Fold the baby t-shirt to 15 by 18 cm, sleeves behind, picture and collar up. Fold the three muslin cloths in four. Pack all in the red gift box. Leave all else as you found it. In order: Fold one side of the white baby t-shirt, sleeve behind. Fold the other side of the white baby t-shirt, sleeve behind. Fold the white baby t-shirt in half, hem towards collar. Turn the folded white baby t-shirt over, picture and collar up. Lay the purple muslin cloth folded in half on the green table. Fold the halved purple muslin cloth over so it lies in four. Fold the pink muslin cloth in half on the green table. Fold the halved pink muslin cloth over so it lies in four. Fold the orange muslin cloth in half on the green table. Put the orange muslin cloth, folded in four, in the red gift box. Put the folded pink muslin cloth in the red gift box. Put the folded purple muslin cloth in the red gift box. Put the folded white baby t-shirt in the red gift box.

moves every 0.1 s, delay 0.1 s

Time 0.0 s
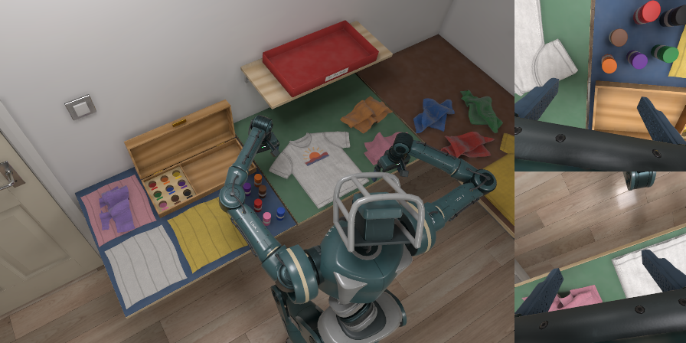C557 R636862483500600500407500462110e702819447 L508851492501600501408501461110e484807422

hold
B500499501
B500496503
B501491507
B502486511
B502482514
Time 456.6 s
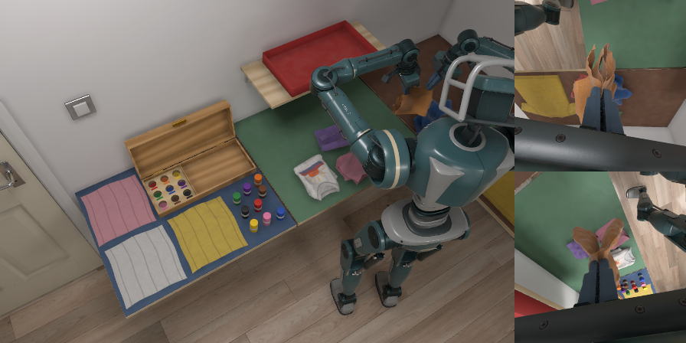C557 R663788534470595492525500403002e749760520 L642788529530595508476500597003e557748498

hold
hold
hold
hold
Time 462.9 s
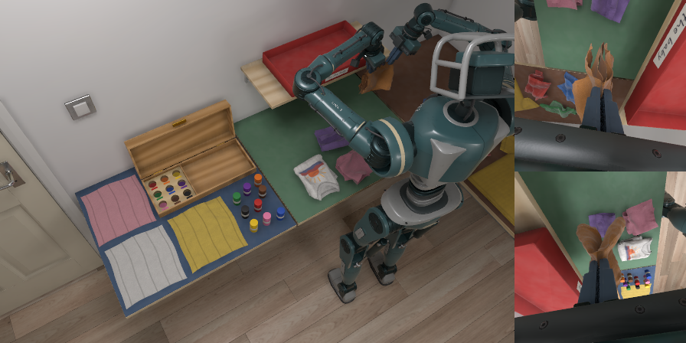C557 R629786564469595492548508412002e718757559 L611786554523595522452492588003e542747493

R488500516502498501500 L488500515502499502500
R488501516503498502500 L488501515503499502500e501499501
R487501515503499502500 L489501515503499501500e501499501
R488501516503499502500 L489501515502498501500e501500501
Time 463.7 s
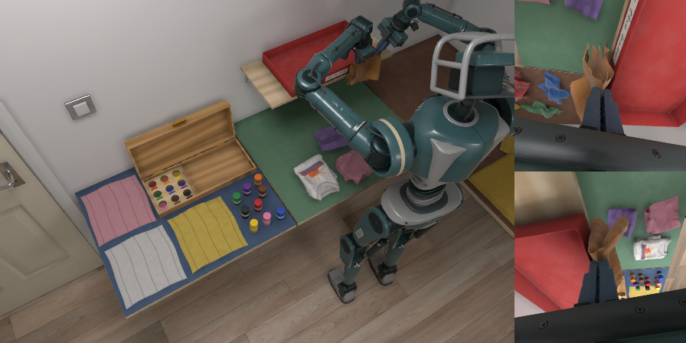C557 R619787578466594496551515415002e708757560 L601787567519594529450484585003e544747494

R489502517503500502500 L490503516502500501500
R490504517503500502500e492497500 L490504517503500502500
R490504517503500502500e491498500 L490504517503500502500
R490504517503500502500 L490504516503500502500
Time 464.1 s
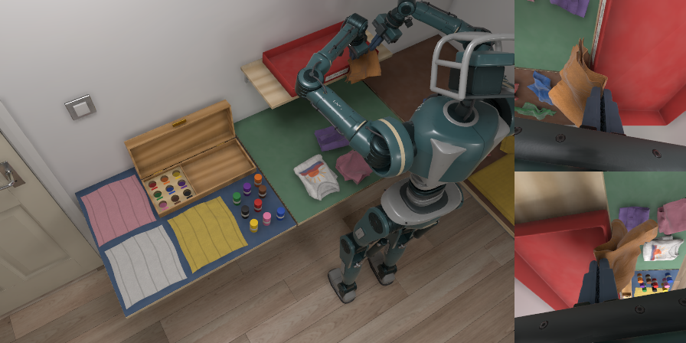C557 R615788585464593500551519416002e704757561 L596788574517593532450480584003e545748496

R489505516 L489505516503500502500
R489506516503500502500 L490506516503500501500
R490507516503500502500 L490507516503500501500
R491507516503500502500 L490507516503500502500
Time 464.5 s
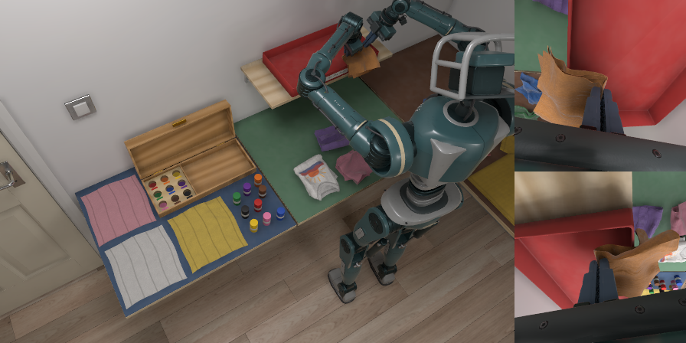C557 R611790592462592503550524417002e699758560 L592790581515592535450476583003e547750498

R491507516503501502500 L491507515503500502500
R491509515503501502500 L491509515503500502500
R491509514503500501500 L491509514e505501504
R492508511503500501500 L493508511502499501500
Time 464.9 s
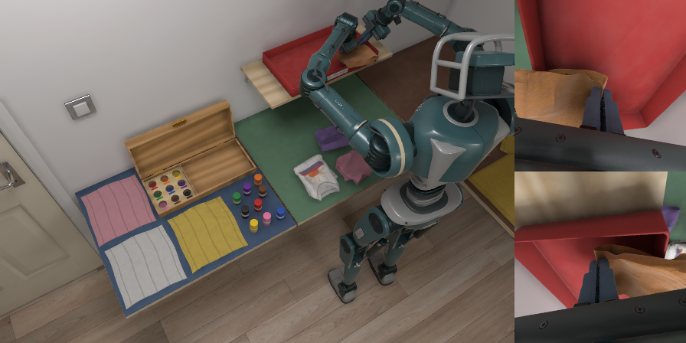C557 R607794599459591507549528417002e695759560 L588794588513591539451471582003e549752500

R495505508502500501500 L495505508502500501500
R498503504 L498503504
hold
hold
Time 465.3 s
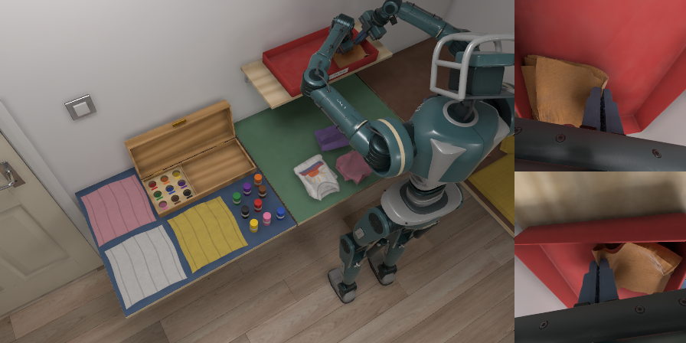C557 R605796603459591509549531418002e692760560 L586796592512590541451469582003e550753501

hold
R500501503501500501500 L499501502501500500500
R499503505 L498503505501500501500
R497505508502500501500 L497505508501500501500
R496505510502500501500 L497506510502500501500
